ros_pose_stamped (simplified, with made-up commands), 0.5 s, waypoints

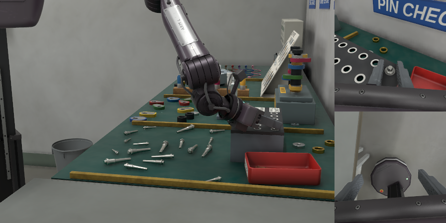R 404 -215 1004, 0 0 -100, -41 -91 0, 110. L 549 599 1013, 23 90 -38, 97 -26 -2, 25. Base. Camera 1348 -226 1311, -83 51 -23, 53 85 -1
right_pose: {position: {x: 0.4037, y: -0.2153, z: 1.0038}, orientation: {x: 0.977, y: -0.212, z: -0.001, w: 0.001}}
right_gripper: {position: 0.1100}
left_pose: {position: {x: 0.5495, y: 0.5990, z: 1.0127}, orientation: {x: -0.662, y: -0.501, z: -0.437, w: 0.346}}
left_gripper: {position: 0.0246}
base: {forward: 0.0000, left: 0.0000, turn_left: 0.000}

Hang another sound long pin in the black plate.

right_pose: {position: {x: 0.4038, y: -0.2153, z: 1.0037}, orientation: {x: 0.977, y: -0.212, z: -0.002, w: 0.001}}
left_pose: {position: {x: 0.5322, y: 0.5902, z: 1.0345}, orientation: {x: -0.659, y: -0.562, z: -0.414, w: 0.279}}
base: {forward: 0.0000, left: 0.0001, turn_left: 0.000}
